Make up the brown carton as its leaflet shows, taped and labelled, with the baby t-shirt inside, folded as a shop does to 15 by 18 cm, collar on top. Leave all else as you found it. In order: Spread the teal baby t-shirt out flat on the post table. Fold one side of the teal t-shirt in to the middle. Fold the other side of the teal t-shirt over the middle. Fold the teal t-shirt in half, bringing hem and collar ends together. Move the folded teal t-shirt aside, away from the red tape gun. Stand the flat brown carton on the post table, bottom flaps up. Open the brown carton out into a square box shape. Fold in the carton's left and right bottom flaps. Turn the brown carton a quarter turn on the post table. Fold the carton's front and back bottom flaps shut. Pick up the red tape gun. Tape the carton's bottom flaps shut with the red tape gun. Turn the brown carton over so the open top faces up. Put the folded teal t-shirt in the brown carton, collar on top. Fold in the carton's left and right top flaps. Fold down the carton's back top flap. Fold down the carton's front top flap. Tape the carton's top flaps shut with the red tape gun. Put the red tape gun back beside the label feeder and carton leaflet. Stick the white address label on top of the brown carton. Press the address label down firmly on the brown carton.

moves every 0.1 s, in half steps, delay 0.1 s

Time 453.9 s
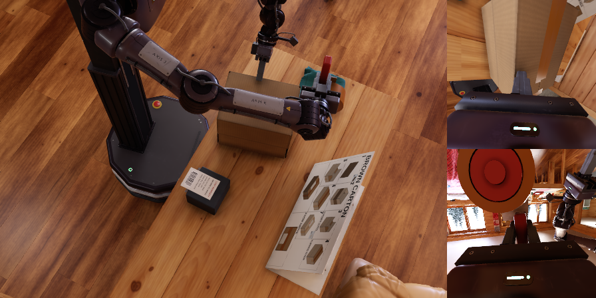C565 R580809455524525594403504524022e488761412 L535855481485580442480440422000e529753580

R498534501501502502500
R498530501501502504500
R496524501
R494514502501500502500
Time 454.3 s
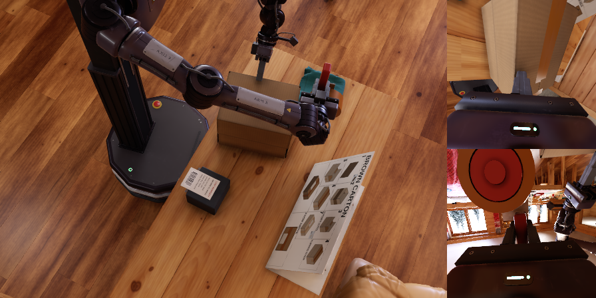C565 R580818455524526594403501524022e491764419 L535855481485580442480440422000e529753580

R494508502501500502500
R494502502501500502500
R492500501501500504500
R491498503
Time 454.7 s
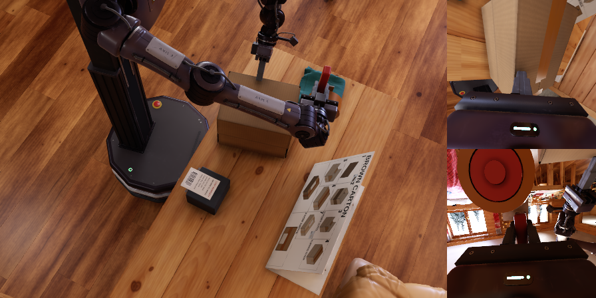C565 R580820455523526594403499524022e491765421 L535855481485580442480440422000e529753580

R491498503501500502500
R491498503501500504500
R490498501
R489498504501500504500
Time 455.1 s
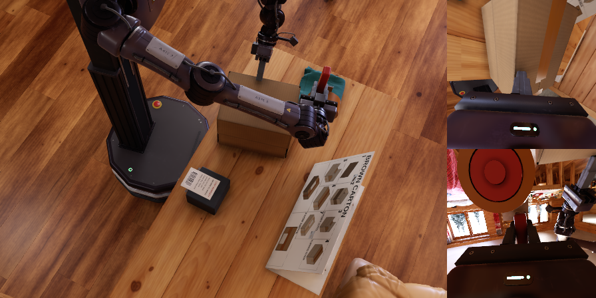C565 R580821455523526594403497524022e491765420 L535855481485580442480440422000e529753580

hold
hold
hold
R488496502
hold
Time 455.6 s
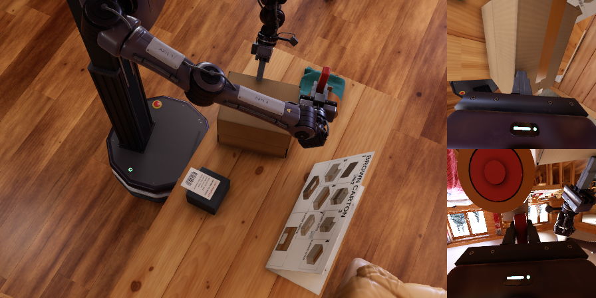C565 R579821456522526594403498524022e491765420 L535855481485580442480440422000e529753580

R486496503
R484498503
R484498503
hold
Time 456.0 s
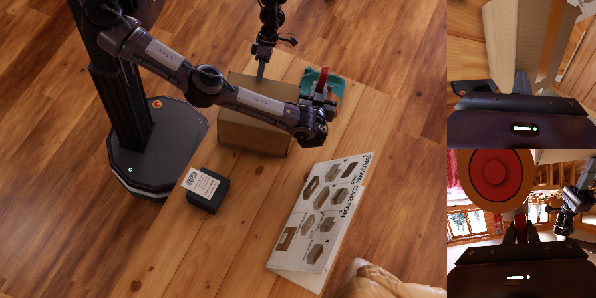C565 R579821456523526594403499524022e490765418 L535855481485580442480440422000e529753580

hold
hold
R487496505
R489494504
R489490504
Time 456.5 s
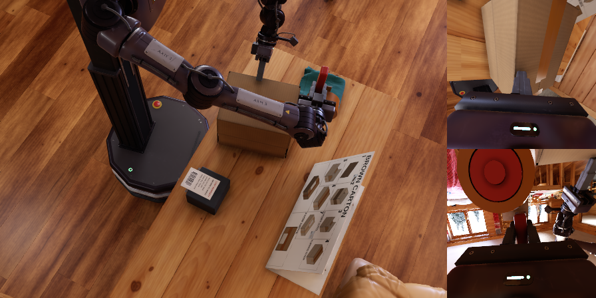C565 R578821456523526594403499524022e490765418 L535855481485580442480440422000e529753580

R489488504
R488486502
R489484504
R489482504
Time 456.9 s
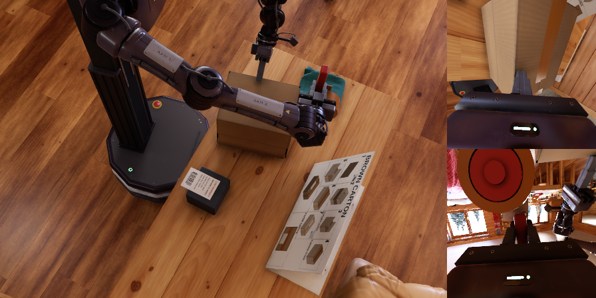C565 R578819455523526594403499524022e489764416 L535855481485580442480440422000e529753580

R489482504
R489480504
R489478504
R489478504
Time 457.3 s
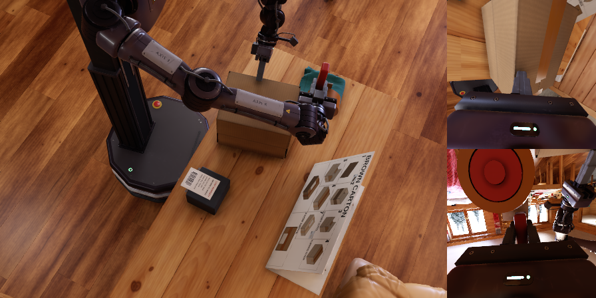C565 R578815456523526594403499524022e488763414 L535855481485580442480440422000e529753580

R491480503
R491480503
R489480504
R489482504e512492511
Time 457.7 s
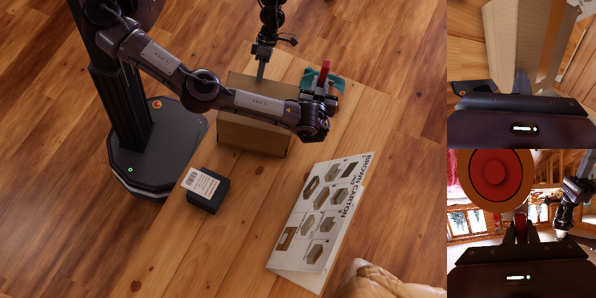C565 R578812456523526594403499524022e488761412 L535855481485580442480440422000e529753580

R489484504e511494513
R489482506e506494506
R487484506502500506500e502496499
R487486506e499496498
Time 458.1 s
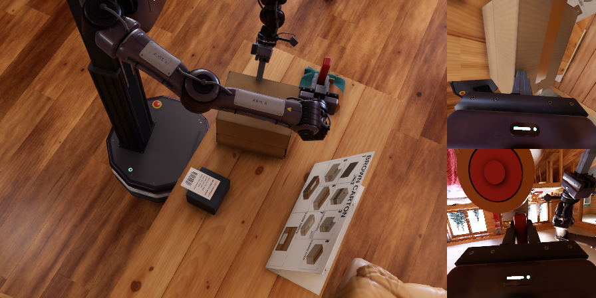C565 R578809456523526594403498524022e488761411 L535855481485580442480440422000e529753580

R487490505501500502500e497500497
R484494503e496502495
R485494505
R485496505
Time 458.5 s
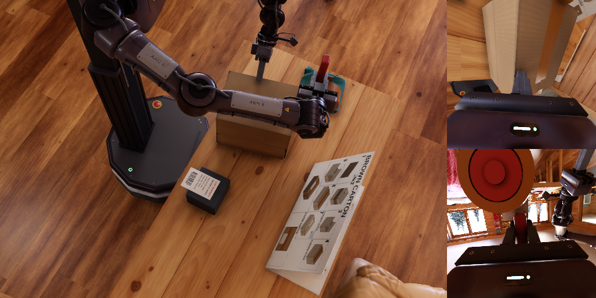C565 R577807456523526594403499524022e485761409 L535855481485580442480440422000e529753580

R485498505
hold
hold
hold
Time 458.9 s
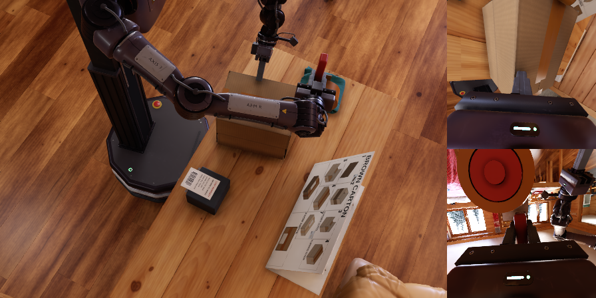C565 R576806456523526594403500524022e484762407 L535855481485580442480440422000e529753580

R487504505
R477506508
R469506509501500504500
R465508510501500504500
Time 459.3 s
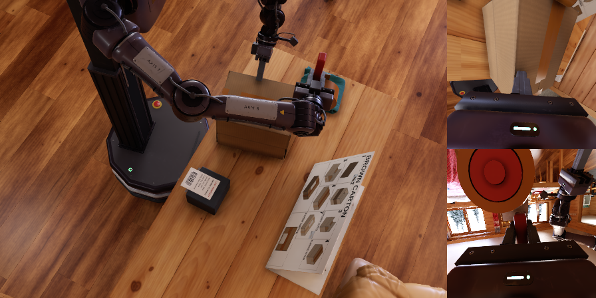C565 R573806457523526594403499524022e481764404 L535855481485580442480440422000e529753580

R471508508
R475508507497500499500
R475506507499500496500
R473508507499500496500
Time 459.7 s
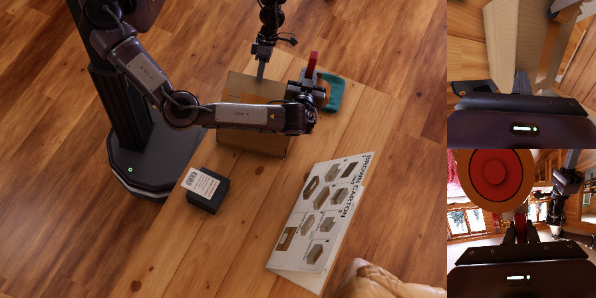C565 R568806459523525594403500524022e475768400 L535855481485580442480440422000e529753580

R473508507
R475508507499500496500
R475508507
R475508507497500497500
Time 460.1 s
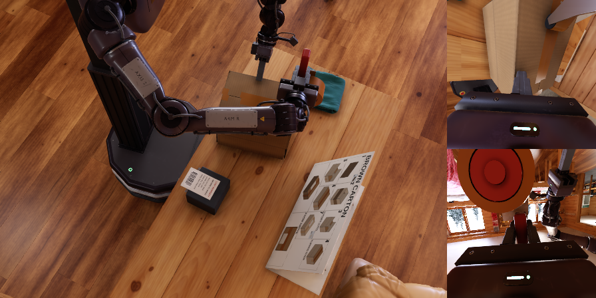C565 R563806460524525594403502524022e469771397 L535855481485580442480440422000e529753580

R474508509
R473510507499500498500
R479510505499500498500
hold
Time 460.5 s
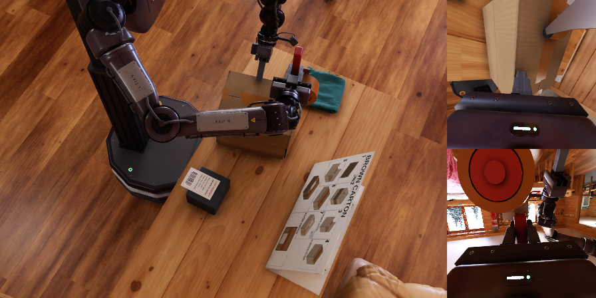C565 R558805461524525594403504524022e464773394 L535855481485580442480440422000e529753580

hold
R496510501498500501500
hold
R496510501
R492510503
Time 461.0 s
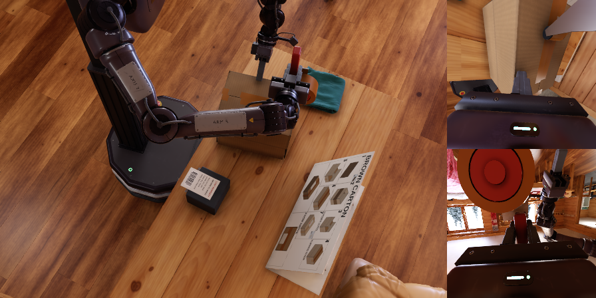C565 R558805461524525594403504524022e464774394 L535855481485580442480440422000e529753580

R482508504499500496500
R475508507498500494500
R474508505498500494500
R474508505498500494500
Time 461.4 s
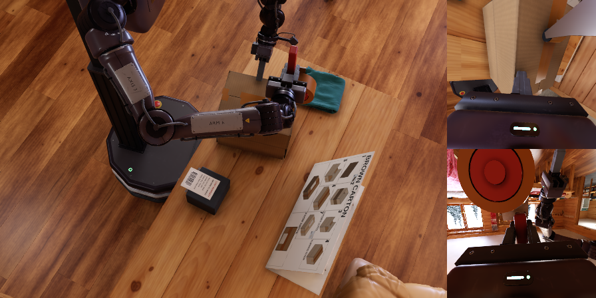C565 R555805462525525593403508524022e460775392 L535855481485580442480440422000e529753580

R474508505496500495500
R475508507496500495500
R475508507498500494500
R473510507498500494500
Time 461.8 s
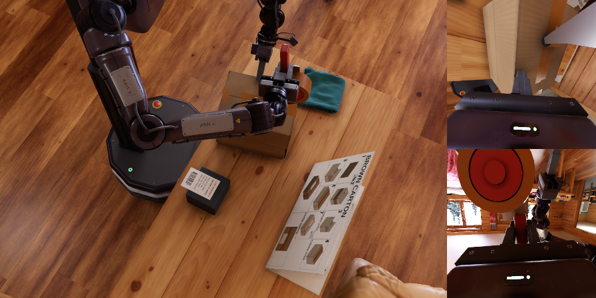C565 R550805463527525593404513524022e454776390 L535855481485580442480440422000e529753580

R475510507498500494500
R475510507497500497500
R474510505497500497500
R472510505497500497500
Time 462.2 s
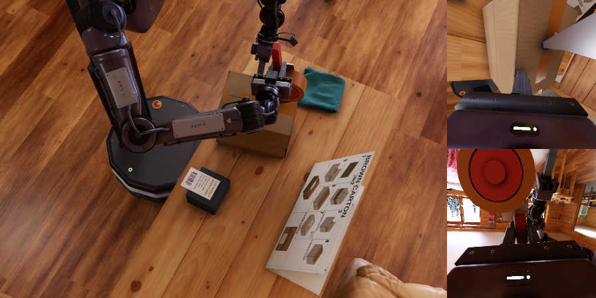C565 R545805464528525593405519524022e449777388 L535855481485580442480440422000e529753580

R473510507499500496500
R475510507497500497500
R475510507497500497500
R479510505497500499500
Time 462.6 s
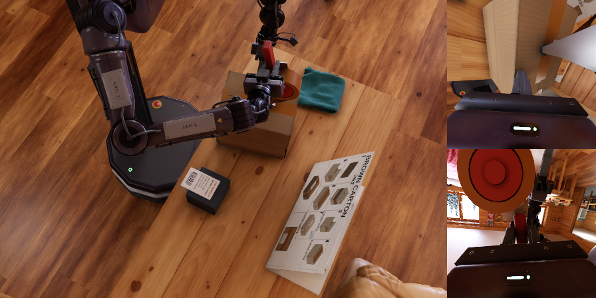C565 R540805465530525592406524524022e443777387 L535855481485580442480440422000e529753580

hold
hold
hold
R492508501499500503500
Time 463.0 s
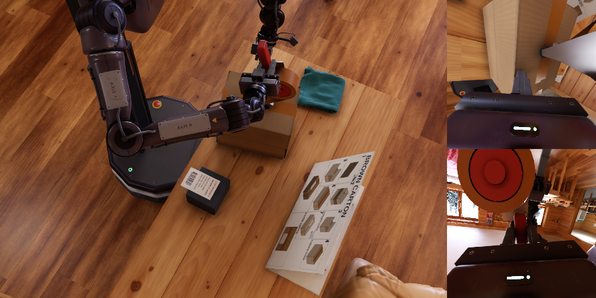C565 R539805466530524592406525524022e442777387 L535855481485580442480441422000e529753580

R482508504498500501500
R475508507497500499500
R473508507497500499500
R473506507499500496500
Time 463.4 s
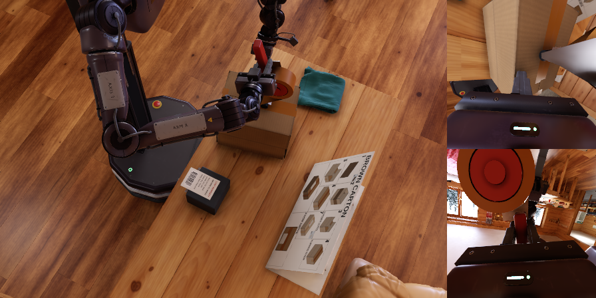C565 R535805467531524592407529524022e438777386 L535855481485580442480441422000e529753580

R473506507499500496500
R475506507497500499500
R473506507497500499500
R473506507499500496500
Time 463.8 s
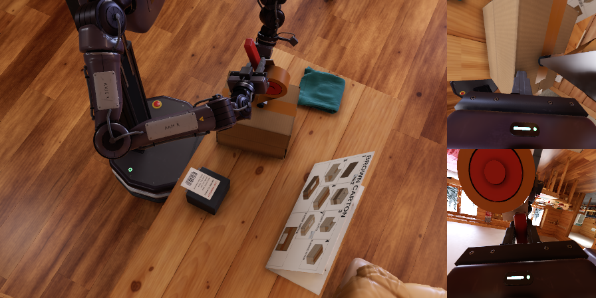C565 R530806468532524592408532523022e433775384 L535855481485580442480441422000e529753580

R475508507499500496500
R475508507497500497500
R473508507497500497500
R473508507499500498500
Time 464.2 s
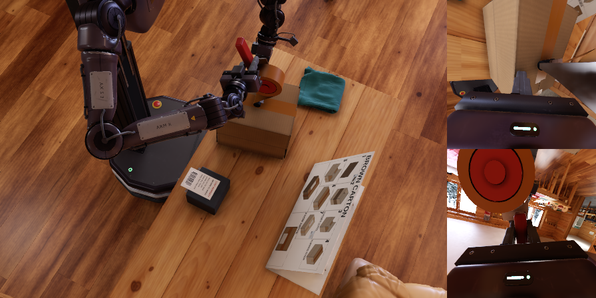C565 R524806469533524591410538523022e428774383 L535855481485580442480441422000e529753580

R474508509499498498500
R474508509497498499500
R475510507497500499500
R479508505
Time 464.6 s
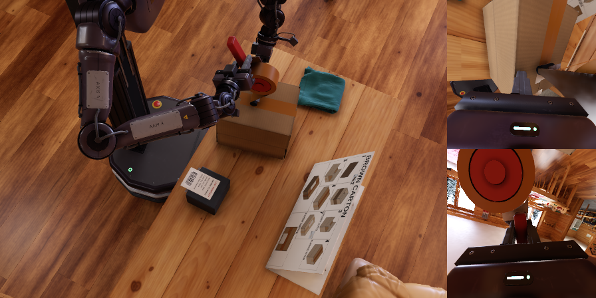C565 R520807471534523591412542522022e424772382 L535855481485580442480441422000e529753580

R488508502499500503500
hold
hold
R496506501
R489508504499500503500
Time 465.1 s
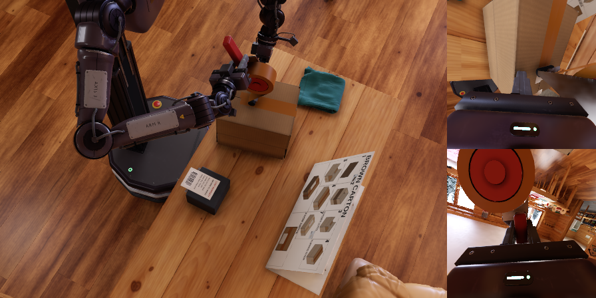C565 R518807471534523591412542522022e423771382 L535855481485580442480441422000e529753580

R479508507497500499500
R473508507497500499500
R473506507499500498500
R473506507499500498500
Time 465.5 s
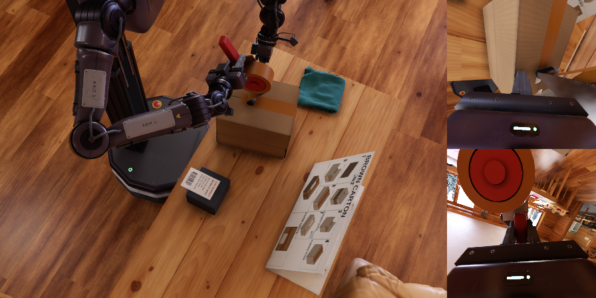C565 R514807472535523591414546522022e420768381 L535855481485580442480441422000e529753580

R474506509497500499500
R475506509497500499500
R475506507499500496500
R475506507499500496500
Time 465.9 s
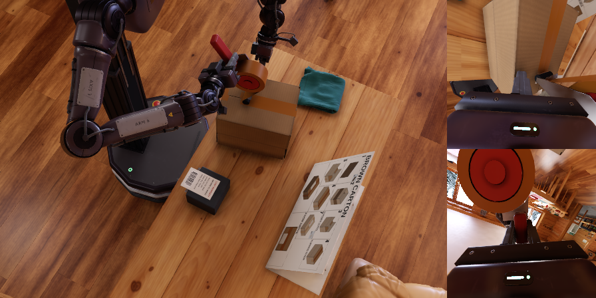C565 R509808473536522591416549521022e416765381 L535855481485580442480441422000e529753580

R475506509499500498500
R475506509499500498500
R475506507499498496500
R475506507499500498500
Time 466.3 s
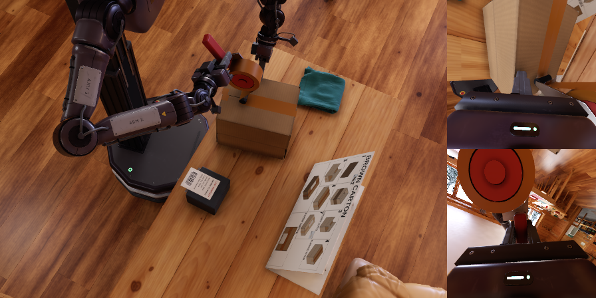C565 R505809474537521590418553521022e414763380 L535855481485580442480441422000e529753580

R475506509497500499500
R475506509497500499500
R477506506499500498500
R485504505
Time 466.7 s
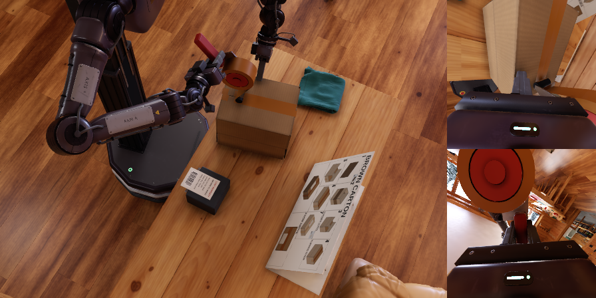C565 R499810476538521590421558520022e412758380 L535855481485580442480441422000e529753580

hold
hold
R496502501501500502500
R489504504500500500500
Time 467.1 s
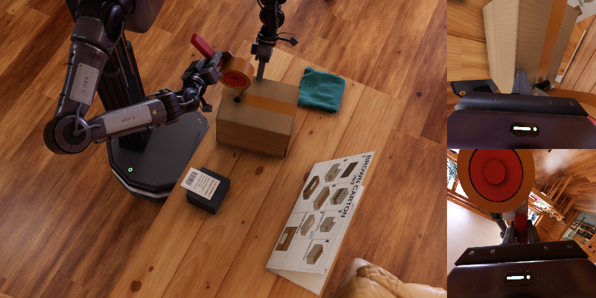C565 R498810476538521590421558520022e411758379 L535855481485580442480441422000e529753580

R481506507499500498500
R477506508499500498500
R477504508499498498500
R477504508497498499500
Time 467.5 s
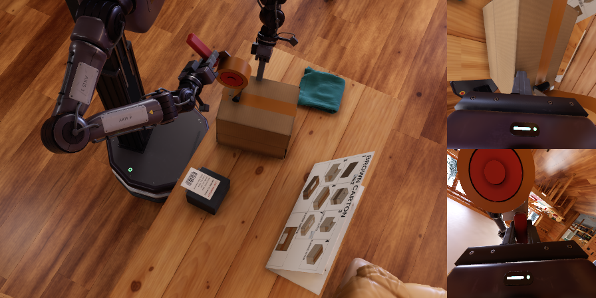C565 R495811477539520590423561520022e411756379 L535855481485580442480441422000e529753580

R477504508499500496500
R477504508499500496500
R477504508499500496500
R479504507499500496500
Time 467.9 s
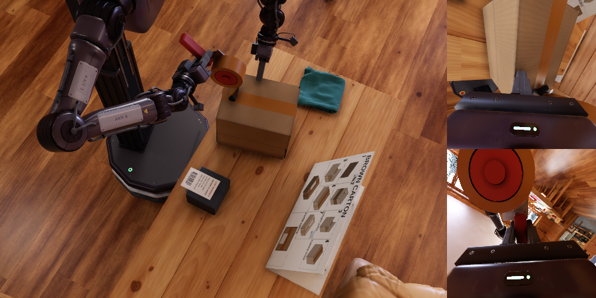C565 R490812478540520590426565519022e409753379 L535855481485580442480441422000e529753580

R477504508498500494500
R479504507498500494500
R480504509498500494500
R478506510498498494500
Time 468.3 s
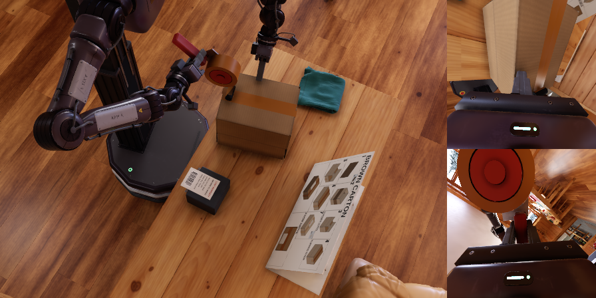C565 R485813479541519589429568518022e409751379 L535855481485580442480441422000e529753580

R477506508498498494500
R479506507498500494500
R481506507499500496500
R487502505499500498500
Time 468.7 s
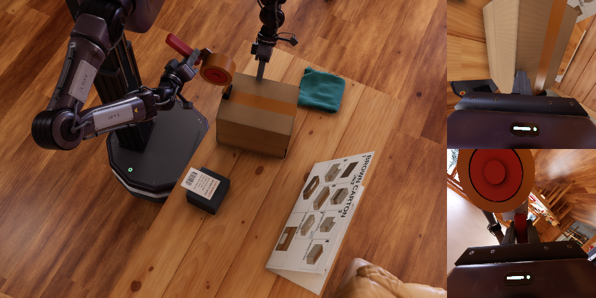C565 R481814481542518589433572517022e408750379 L535855481485580443480441422000e529753580

hold
R499500503
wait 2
R496500501
R494500502
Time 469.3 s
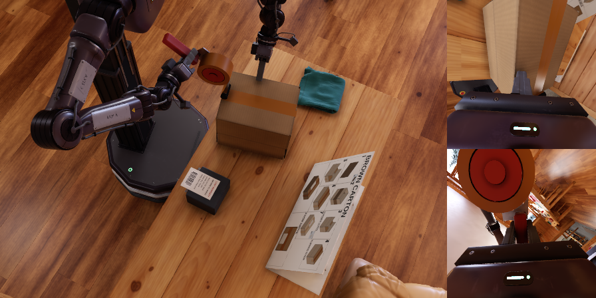C565 R480815481542518589433573517022e408750379 L535855481485580442480441422000e529753580

R491500503
R489502504
R487502505500498500500
R489502504
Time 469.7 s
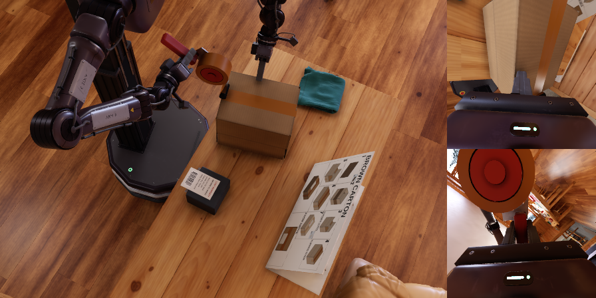C565 R478815481542517589434573517022e408749379 L535855481485580442480441422000e529753580

R493506505500500500500
R495510504
R496514501498500501500
R496520501
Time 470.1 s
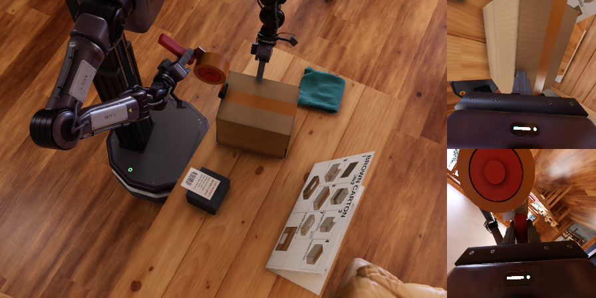C565 R476816482542517589436575516022e408750379 L535855481485580442480441422000e529753580

R498524501499500504500
R500528500500500506500
R500526500
R497520499500500511500
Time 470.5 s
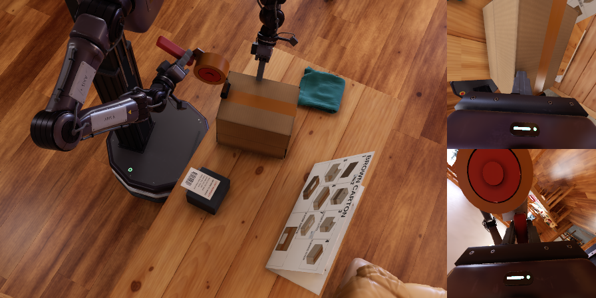C565 R476819482542515589439578516023e407754380 L535855481485580442480441422000e529753580

R497516499
hold
hold
hold
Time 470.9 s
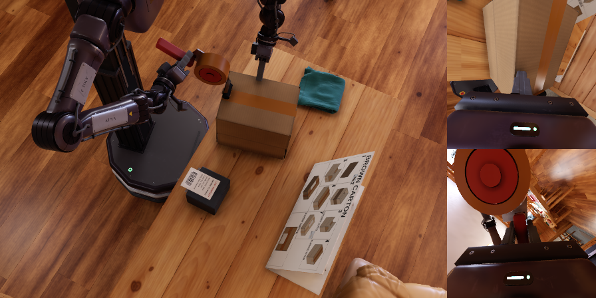C565 R476820482542515589440578516023e407755380 L535855481485580442480441422000e529753580

R499504498
R499498498
R498490501
R498484501500500513500
R500482500
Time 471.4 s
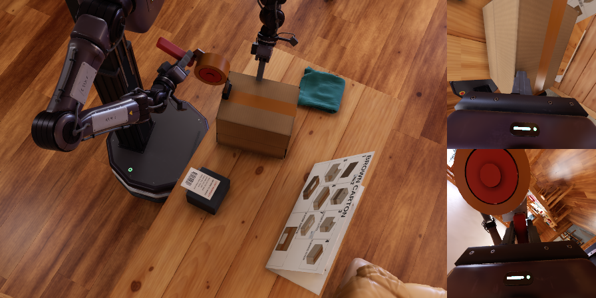C565 R476818482542517589436575516023e407751379 L535855481485580442480440422000e529753580

R499484503
hold
R497498503
R495496504
